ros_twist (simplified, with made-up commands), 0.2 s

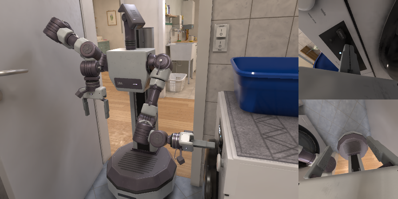R 427 -28 801, 0 0 -100, 0 -100 0, 104. L 468 533 754, -5 100 0, -66 -3 -75, 0. Camera 1137 515 1183, -88 -33 -34, -34 94 -4

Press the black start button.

right_twist: {linear: {x: -0.002, y: -0.001, z: 0.002}, angular: {x: 0.00, y: 0.00, z: 0.00}}
right_gripper: {position: 0.104}
left_twist: {linear: {x: 0.115, y: 0.012, z: 0.003}, angular: {x: 0.00, y: 0.00, z: 0.00}}
left_gripper: {position: 0.000}
